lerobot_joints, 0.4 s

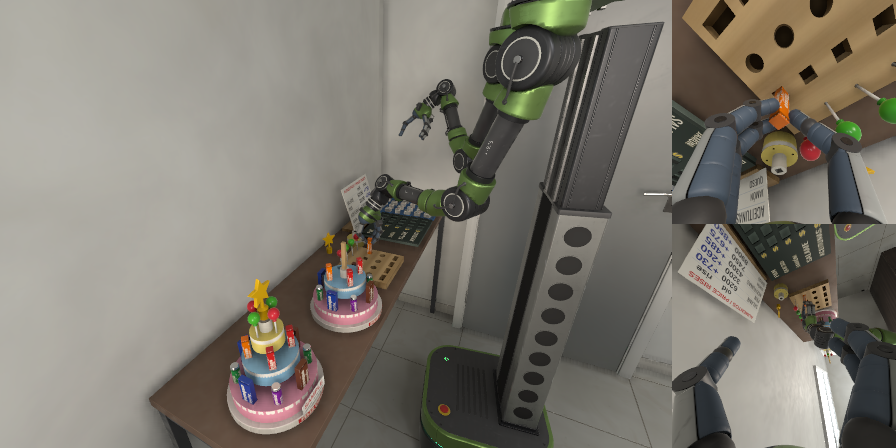R joints 57 16 131 -132 107 19, 409 -439 1262, 31 53 -79, -87 50 0, 100, tips 0 -59 146, 12 58 147, -12 58 147. L joints -39 14 76 -39 -78 -96, 511 -42 907, 5 -5 -100, 78 63 0, 9, tips 0 13 145, 12 -14 146, -12 -12 146. Torso joints 785. Base. Camera 230 1056 1514, 32 -85 -42, -94 -34 -5
{"right_j1.pos": 56.8, "right_j2.pos": 15.5, "right_j3.pos": 130.6, "right_j4.pos": -131.8, "right_j5.pos": 107.4, "right_j6.pos": 19.1, "right_grip.pos": 79, "right_thumb_x.pos": 0.0, "right_thumb_y.pos": -58.9, "right_thumb_z.pos": 145.7, "right_index_x.pos": 11.5, "right_index_y.pos": 57.9, "right_index_z.pos": 146.7, "right_middle_x.pos": -11.5, "right_middle_y.pos": 57.9, "right_middle_z.pos": 146.7, "left_j1.pos": -39.0, "left_j2.pos": 13.7, "left_j3.pos": 75.7, "left_j4.pos": -39.2, "left_j5.pos": -78.5, "left_j6.pos": -96.3, "left_grip.pos": 7, "left_thumb_x.pos": 0.0, "left_thumb_y.pos": 13.0, "left_thumb_z.pos": 144.8, "left_index_x.pos": 11.5, "left_index_y.pos": -13.6, "left_index_z.pos": 146.1, "left_middle_x.pos": -11.5, "left_middle_y.pos": -12.3, "left_middle_z.pos": 146.5, "t1.pos": 785.4, "forward.pos": 0.0, "left.pos": 0.0, "turn_left.pos": 0.0}

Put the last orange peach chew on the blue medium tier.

{"right_j1.pos": 56.7, "right_j2.pos": 15.5, "right_j3.pos": 130.6, "right_j4.pos": -131.8, "right_j5.pos": 107.4, "right_j6.pos": 19.1, "right_grip.pos": 79, "right_thumb_x.pos": 0.0, "right_thumb_y.pos": -59.5, "right_thumb_z.pos": 145.7, "right_index_x.pos": 11.5, "right_index_y.pos": 57.5, "right_index_z.pos": 147.0, "right_middle_x.pos": -11.5, "right_middle_y.pos": 57.6, "right_middle_z.pos": 147.0, "left_j1.pos": -37.1, "left_j2.pos": 12.2, "left_j3.pos": 84.3, "left_j4.pos": -38.8, "left_j5.pos": -84.7, "left_j6.pos": -99.9, "left_grip.pos": 0, "left_thumb_x.pos": 0.0, "left_thumb_y.pos": 4.1, "left_thumb_z.pos": 141.1, "left_index_x.pos": 11.5, "left_index_y.pos": -6.3, "left_index_z.pos": 143.0, "left_middle_x.pos": -11.5, "left_middle_y.pos": -3.8, "left_middle_z.pos": 143.2, "t1.pos": 785.5, "forward.pos": 0.1, "left.pos": 0.1, "turn_left.pos": 0.0}
